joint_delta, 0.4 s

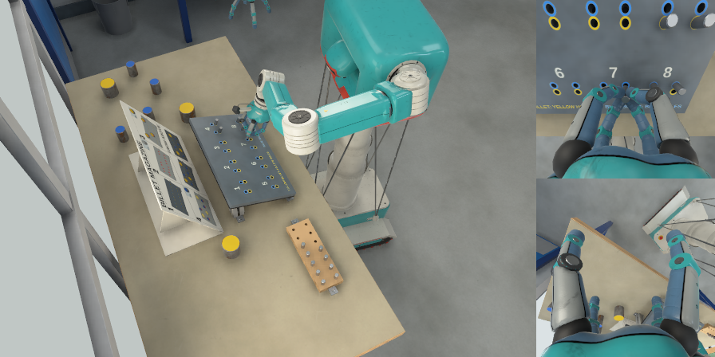R joints 58 101 -56 130 100 -81 -45, 322 -399 215, 0 0 -100, 0 100 0, 126, tips 0 -73 123, 72 0 123, 0 72 123, -72 0 123. L joints 86 29 -91 106 -117 78 65, 433 54 99, 35 6 -94, 77 -59 25, 6, tips 0 10 122, 10 0 123, 0 -10 123, -9 0 123. Torso joints 512. Base. Camera 625 998 1303, -14 -52 -84, -97 26 0

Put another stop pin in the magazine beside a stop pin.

L492494495487493495500494t500484490i477500485m500523485r523500484 B500500500
